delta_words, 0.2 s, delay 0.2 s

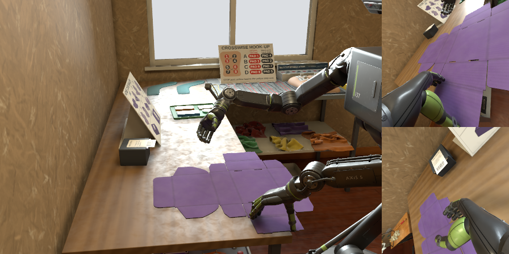R 57 550 1388, -4 19 -98, -71 68 16, 52, tips 15 13 124, 21 80 125, 4 80 125, -12 81 122, -27 83 109. L 242 672 955, -3 100 1, 78 3 -63, 96, tips 15 13 123, 21 -106 124, 4 -108 125, -13 -107 122, -28 -104 102. Base. Camera 1447, -1 36 93, 100 2 0

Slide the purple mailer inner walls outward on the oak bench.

R right 3 down 1 near 1 tipaway 2 ccw 1 tipleft 2 open 10t500494500i500508500m500508500r500506500l500506500 L right 3 down 5 tipnear 1 tipright 2 close 10t501485502i500511501m500510501r500508500l500506503 B500500500
